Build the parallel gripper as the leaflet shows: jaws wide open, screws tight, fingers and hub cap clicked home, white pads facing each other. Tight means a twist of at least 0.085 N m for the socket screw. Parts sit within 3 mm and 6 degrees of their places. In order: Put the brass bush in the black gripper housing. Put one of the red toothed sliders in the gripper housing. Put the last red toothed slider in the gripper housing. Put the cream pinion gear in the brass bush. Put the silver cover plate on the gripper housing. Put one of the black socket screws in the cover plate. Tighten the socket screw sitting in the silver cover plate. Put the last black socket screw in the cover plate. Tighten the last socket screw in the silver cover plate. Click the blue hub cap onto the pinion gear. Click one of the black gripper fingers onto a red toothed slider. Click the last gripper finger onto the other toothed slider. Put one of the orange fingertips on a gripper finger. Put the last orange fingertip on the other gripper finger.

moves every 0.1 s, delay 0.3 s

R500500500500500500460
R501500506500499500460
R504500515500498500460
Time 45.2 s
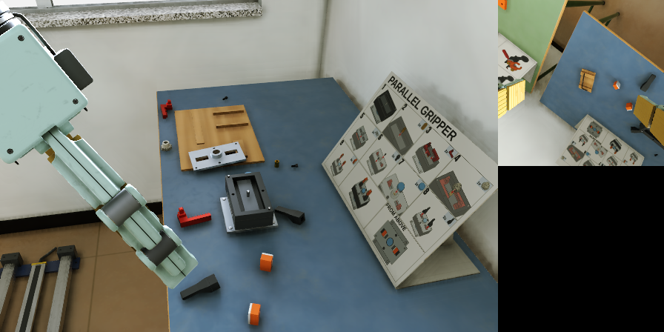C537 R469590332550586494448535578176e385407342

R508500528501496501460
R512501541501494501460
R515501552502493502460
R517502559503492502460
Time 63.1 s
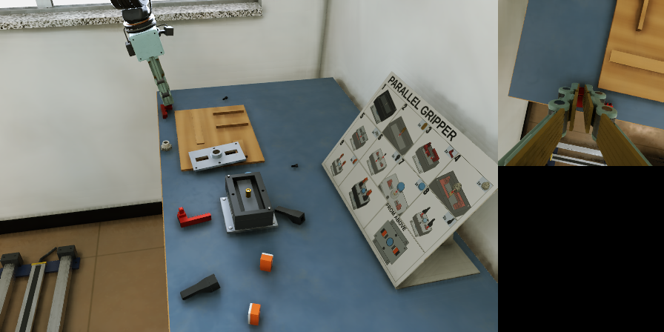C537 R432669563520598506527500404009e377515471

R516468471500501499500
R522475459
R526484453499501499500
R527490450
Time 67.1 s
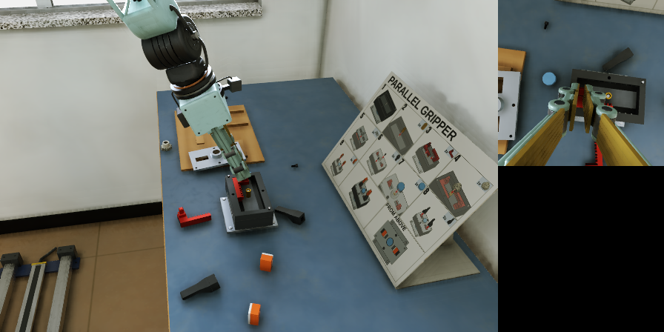C537 R493656450537593507518500402009e407480406

hold
R500501500500500500500
hold
hold
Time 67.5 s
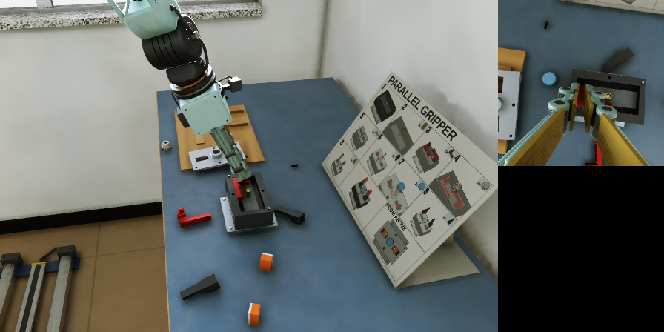C537 R493656450537593507519500402013e407480406

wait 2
R498492500
R495485499
R486482495499499501500
R475485490497498502507
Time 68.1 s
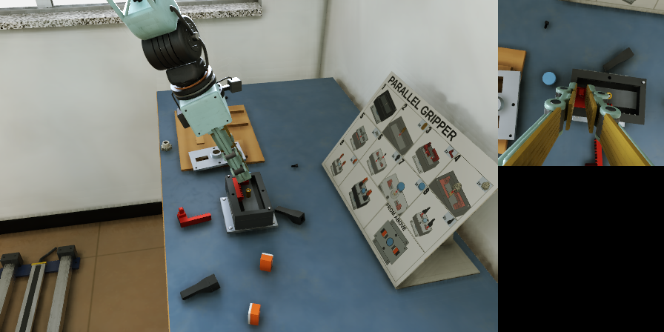C537 R493656450537593507519500402017e406480406

R461491484495497504500
R451498479493496506500
R447506477491494508500
R447512477491494509500
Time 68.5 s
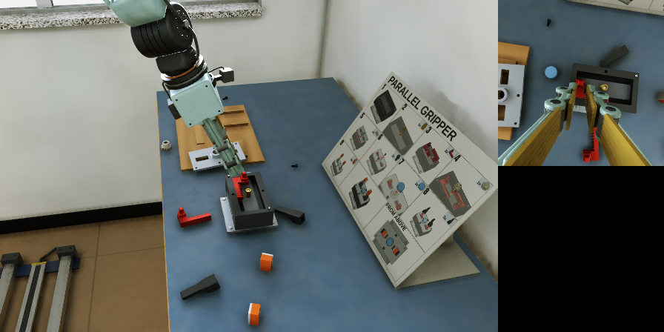C537 R484649447536593505521498402022e397473402

R458522481492495508500
R470529484493497507500
R485527490495498506500
R495518495
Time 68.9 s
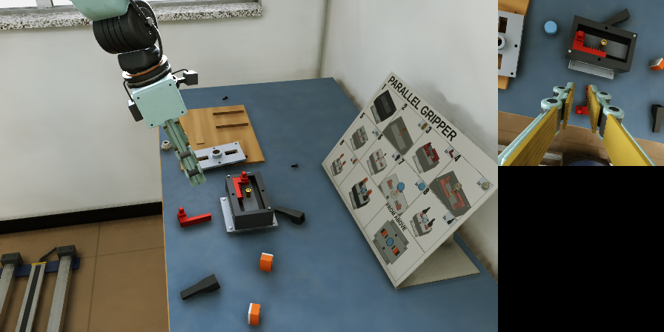C537 R462652438527596498530489405024e391470402

R499510498
hold
R499500500
hold
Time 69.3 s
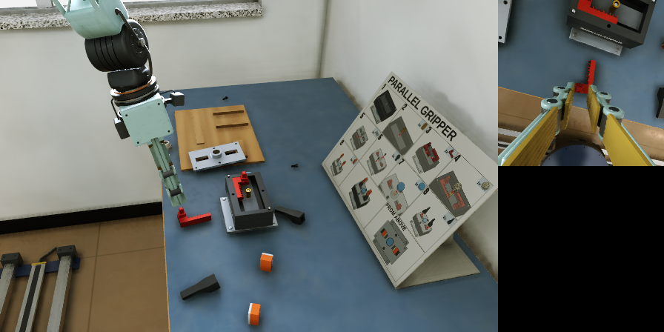C537 R456661434522597493533486407024e396474406

R500501500
R501506500499499500500
R502511500499497501500
R503514500
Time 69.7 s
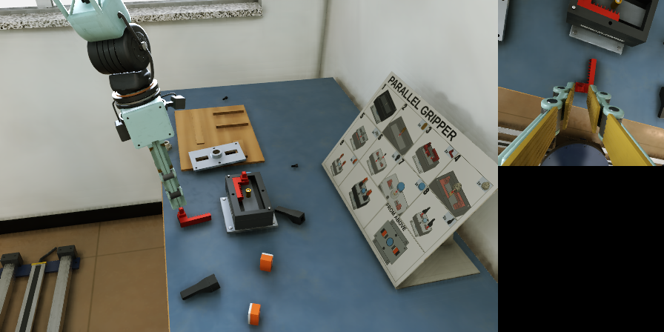C537 R456662434521597493533486407024e396474406

R503513499
R502511500
R501508500
hold
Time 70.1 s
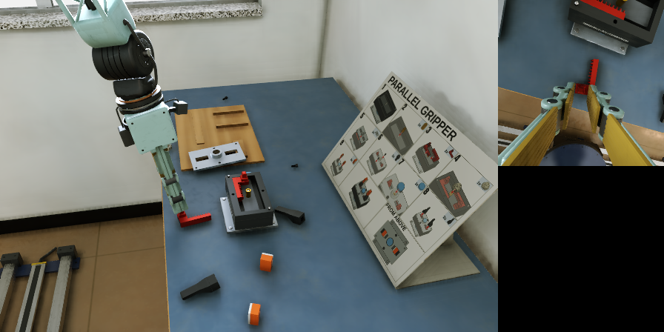C537 R457667434521598493536485408024e400478409

hold
hold
hold
R500500500500500500476
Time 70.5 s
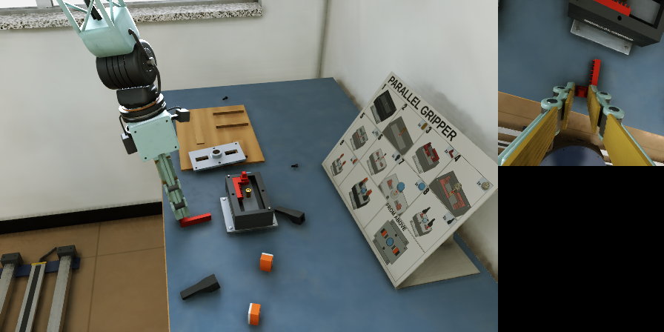C537 R457669434521598493536486408024e402479410

hold
hold
hold
hold
hold
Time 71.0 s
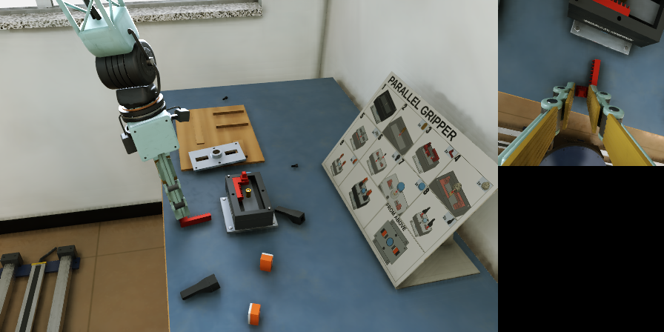C537 R457669434521598493536486408022e402479410

R500499500
R500492500500499500500
R500484500500498500500
R501477499500493501500
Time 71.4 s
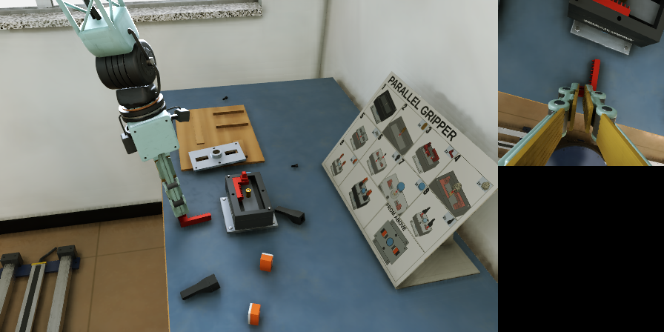C537 R457669434521598493536486408009e402479410

R503473499500489503500
R505472499500486504500
R508474499500484504500
R510476498500484504500
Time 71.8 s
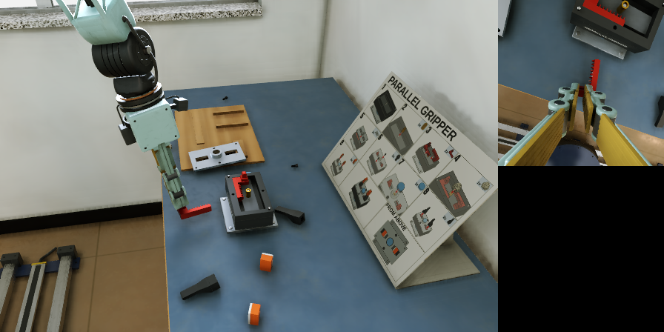C537 R458661434521598494543486411009e398475406

R513478497500483503500
R515481496500482503500
R519483496501481503500
R522486496501480503500
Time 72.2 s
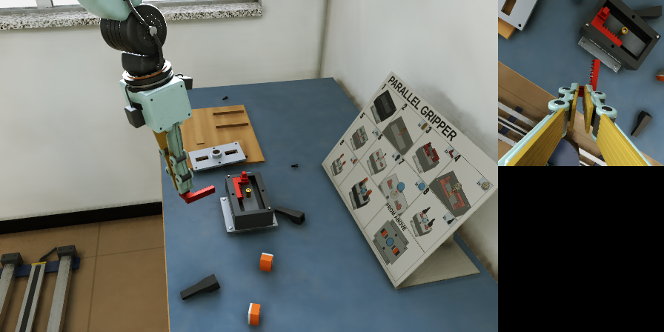C537 R462649433515599499567489426009e393468395

R524489495501479503500
R527493495502478502500
R529496494503477502500
R531500494503476502500
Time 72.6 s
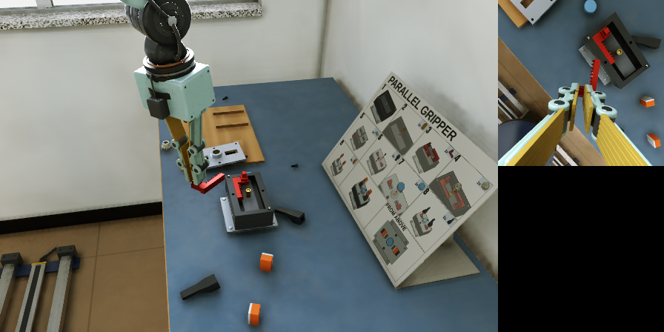C537 R471642431509600504586494450009e397468390

R534502493503476501500
R536503493504476500500
R536510493504477500500
R534518493504478499500
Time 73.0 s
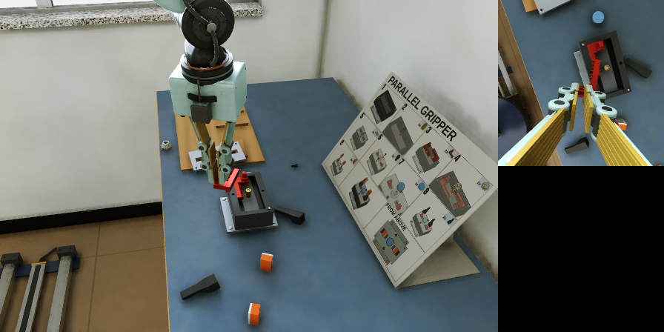C537 R485641428502599511599500484009e408473385

R525521495503484499500
R511517497502492498500
R502510499501497498500
R499504500
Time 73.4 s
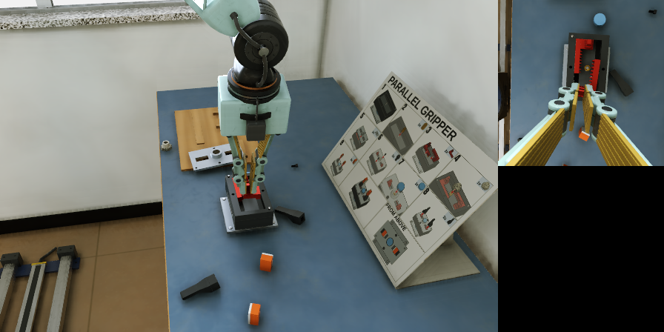C537 R499648425495599516599502516009e422483383

hold
hold
R499500500
R499503501
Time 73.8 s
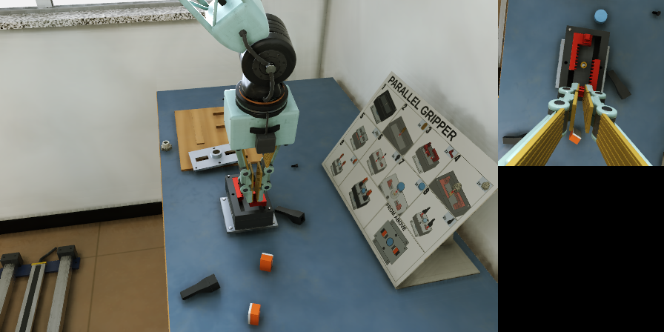C537 R500651425497599517598500519009e424484383

R498506501500501500500
R499508501
R500507500
R501507499
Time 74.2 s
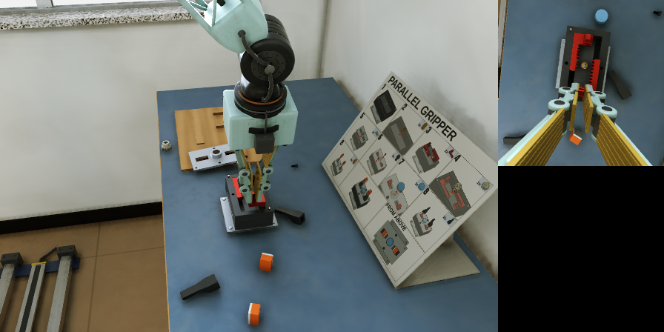C537 R499652425497599516598500518009e424485384

R501506499
R501505499
R500504499
hold
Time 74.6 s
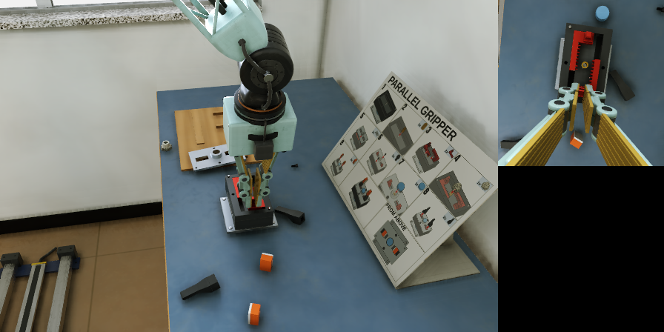C537 R500655425497599516598500518009e426486384

R500501500
hold
hold
R500501500500500500510
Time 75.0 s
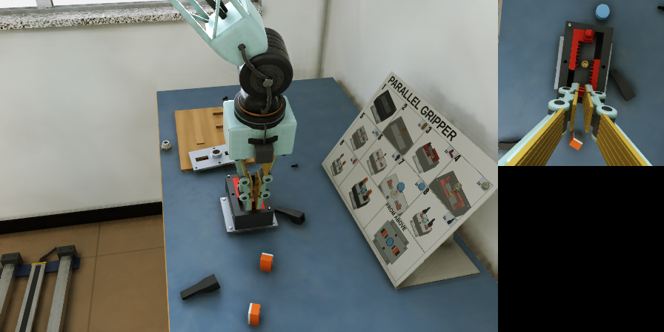C537 R500656425497599517598500518009e426487384

R500501500500500500508
hold
hold
hold
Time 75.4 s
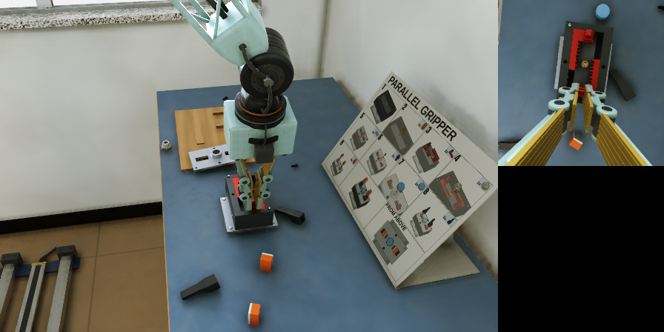C537 R500656425497599517598500518009e426487384

hold
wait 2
R500493499
R499485500
R492482509500502500500
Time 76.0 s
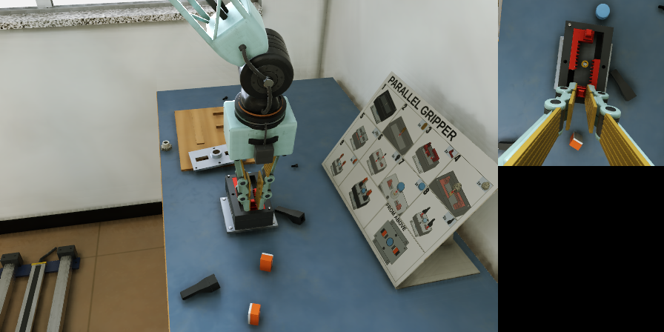C537 R500656425497599517598500518017e426487384

R483486520500503500500
R474492532500505499500
R468496540501507499517
R465499545501509500500
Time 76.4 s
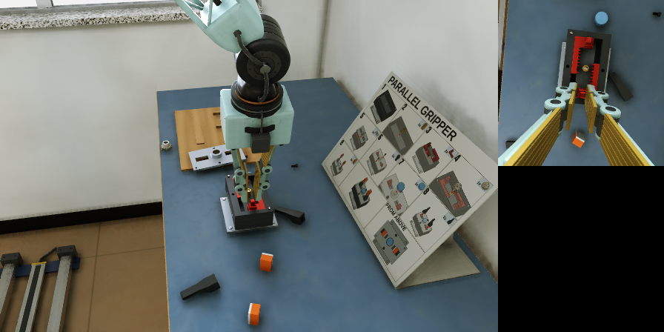C537 R496650429497599517599500516017e421482385

R465501545502510500500
R464501544502510500500
R465501544503511500500
R465502545503511501500
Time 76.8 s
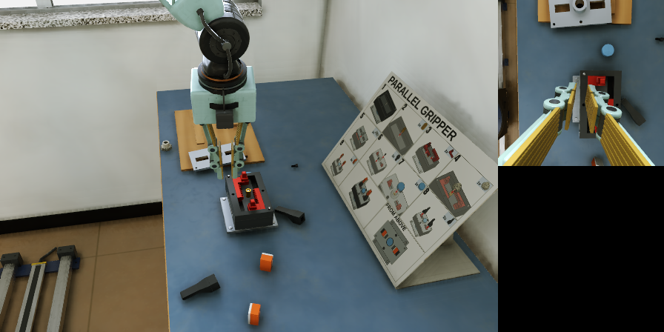C537 R481649448502598518600498502031e410478395

R464502544503511501500
R465502545504511500500
R465501545504511500500
R465503545504511501500
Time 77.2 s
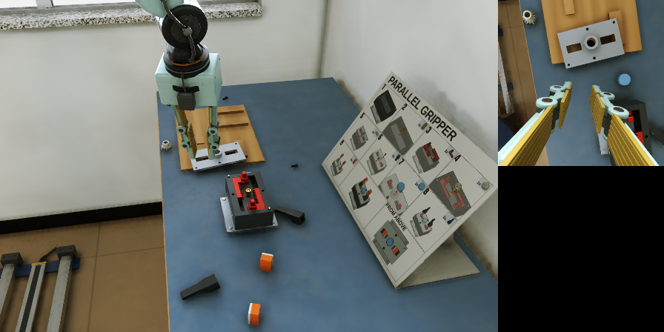C537 R466650468506598519599497485034e400476406

R465505545504510501500
R466509544504509501500
R468513543503508501500
R475520537503507501500
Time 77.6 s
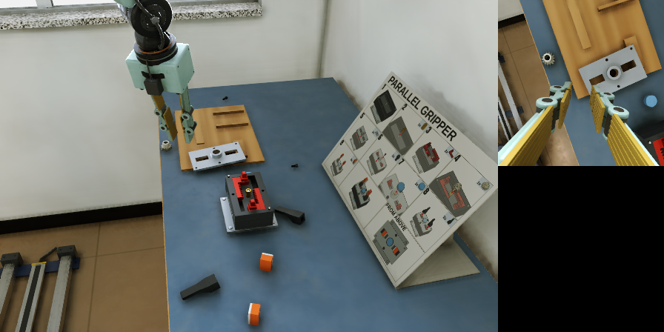C537 R450652488510597522595498468034e391476417

R483525528503505501500
R492521517503503500500
R497515508
R500507502
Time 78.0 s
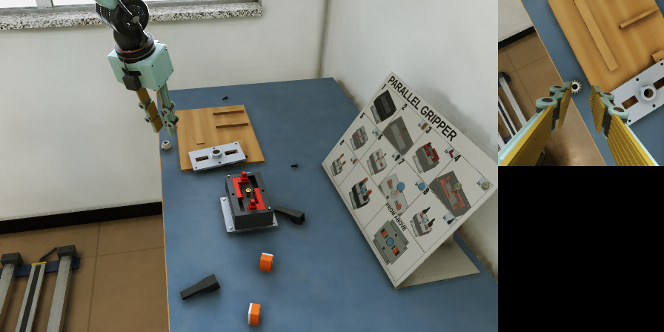C537 R439660504512597523590499457034e387482430

hold
hold
hold
hold
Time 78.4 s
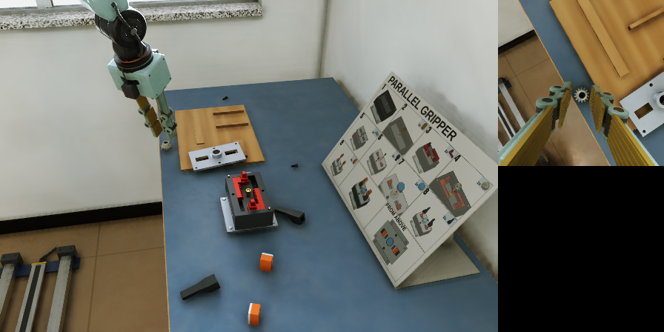C537 R438664506513596524590499456034e388484433

R502508500500503501500
R504515500500506501500
R503516500500504500500
R501511501
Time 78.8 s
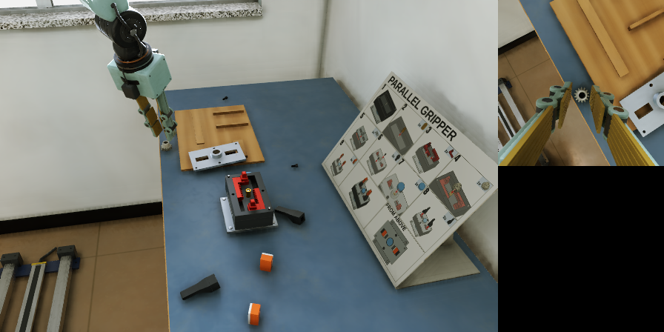C537 R438665506513596524589500455034e388485434

R501506501
hold
hold
hold
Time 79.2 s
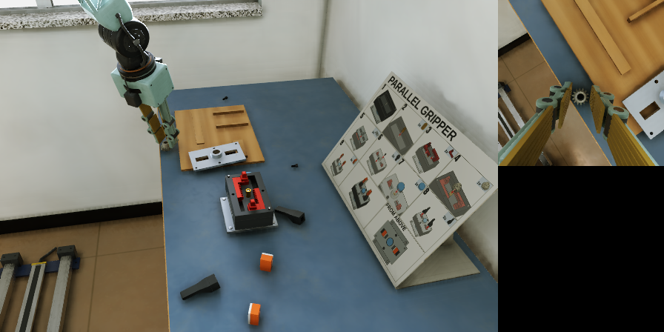C537 R439671506513596524587500451034e391489437

R500501500500500500466
hold
R500500500
hold
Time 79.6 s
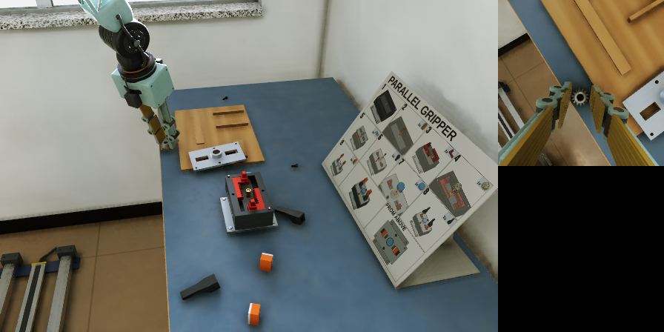C537 R439670506513596524587500451034e391488436

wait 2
R500499500
R500492500
R500484499500501500500
R501472497500502500500
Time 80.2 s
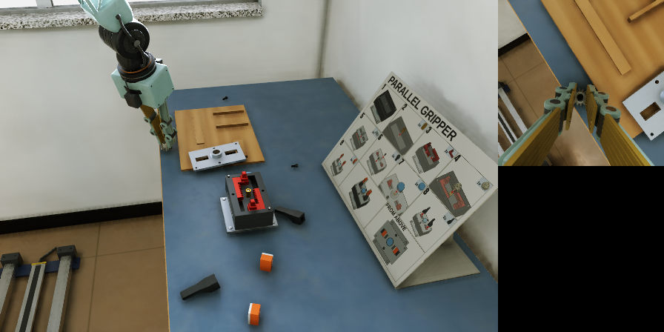C537 R439670506513596524587500451017e391488436

R505463495499504500500
R511457488499506501500
R518457481499508501500
R525464471499509501500
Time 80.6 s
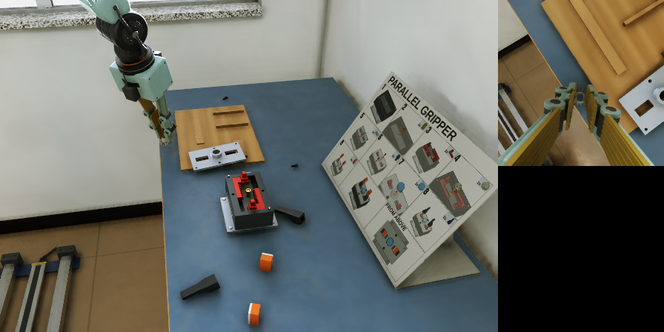C537 R440661505514596524586500449017e386482430

R531474464499511501500
R536487460499512500500
R537493458498512500500
R538498457498512499500
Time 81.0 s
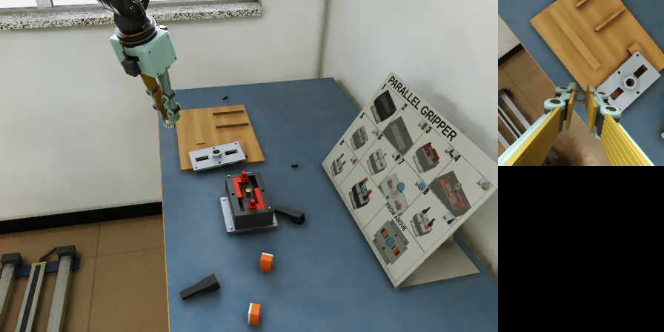C537 R449644495516596522579501439017e385473416

R538501456498512499500
R537501456498513499500
R537502457498513499500
R537502457498512498500
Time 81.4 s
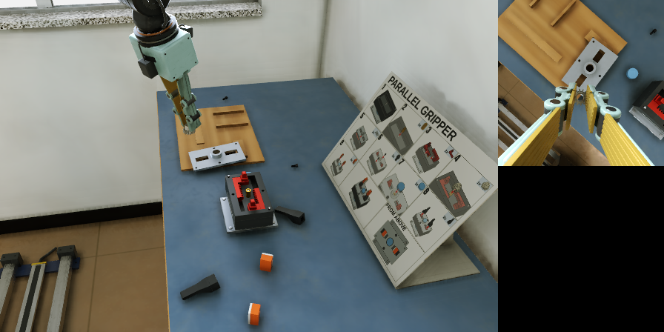C537 R465641477518596519567502426017e391472407

R538503457499511498500
R537505457499510498500
R536509458499510499500
R530514465499508499500
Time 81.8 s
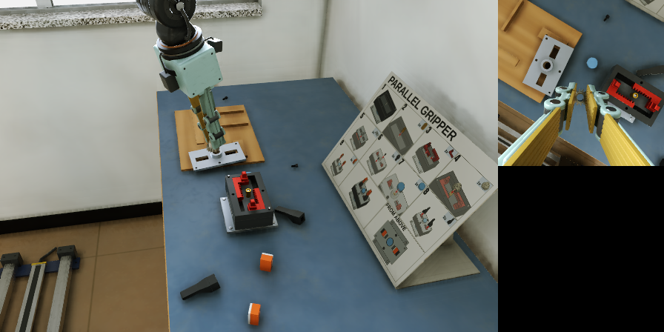C537 R481641458522596515553501415017e399472399

R523518473498505498500
R513518484498503498500
R506515494
R501508498499501499500
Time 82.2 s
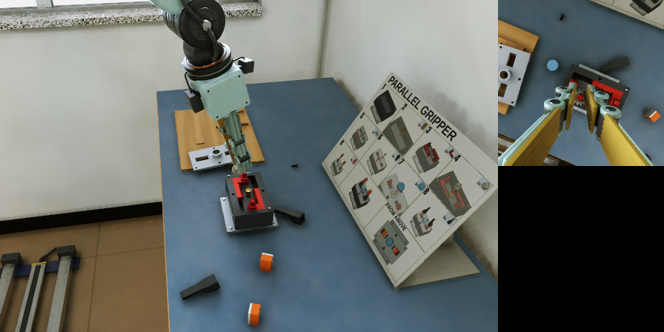C537 R495645442523596513542502409017e408476393

R500504500
hold
hold
R500503499500499500500
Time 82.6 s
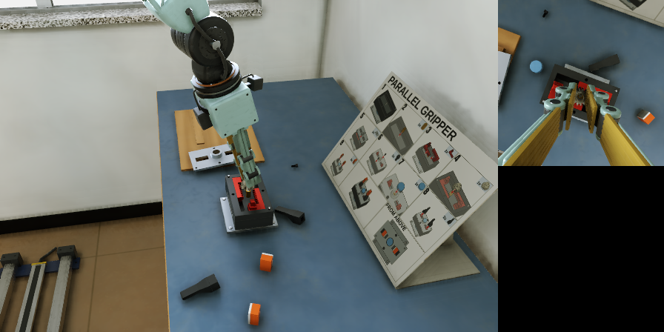C537 R498650439525596511540500408017e410478394

R500506499
R500508500500499500500
R500508500
R500508500
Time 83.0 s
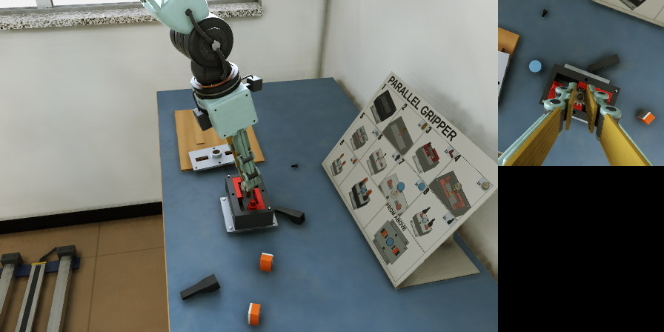C537 R498651439525596511541500409017e411479395

R500512500
R500514500
R501515500
R501509500
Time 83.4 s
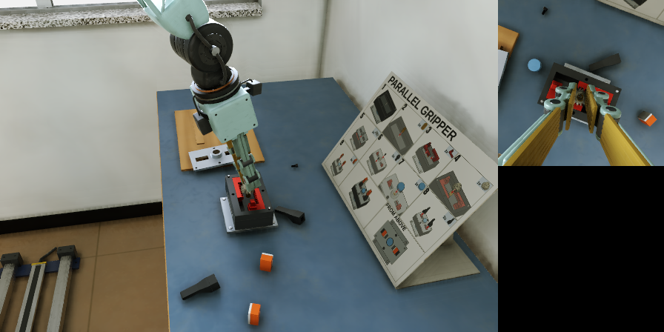C537 R497653439525596511541500409017e412479395

hold
hold
hold
R500503501
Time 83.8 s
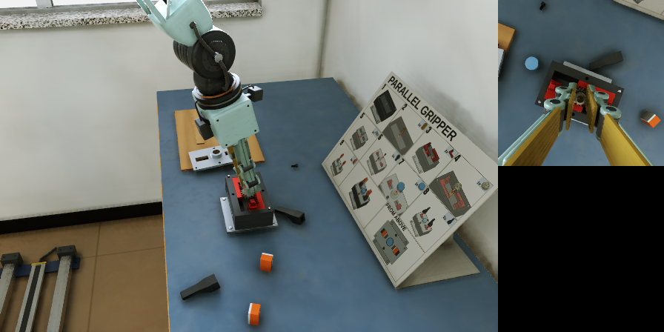C537 R498656439525596511541500409017e414481396

hold
hold
R499502501
R499502500
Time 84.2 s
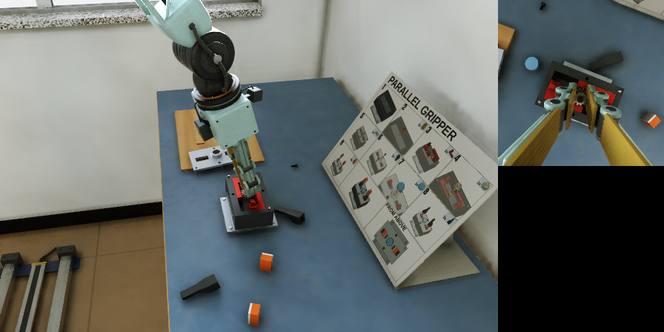C537 R498656439525596511541499409017e414481396

R499502499
hold
R500502499
R501502499
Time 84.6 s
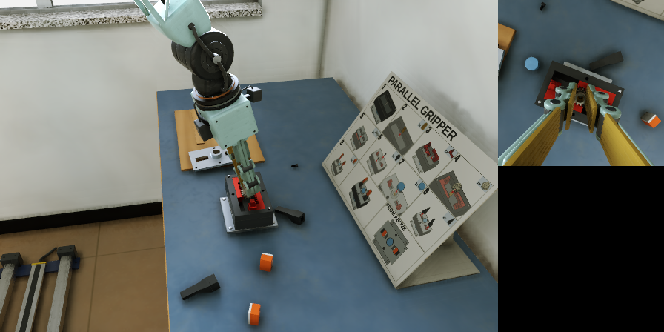C537 R498656439525596511541500409017e414481396

R501502500
hold
R501502501
hold
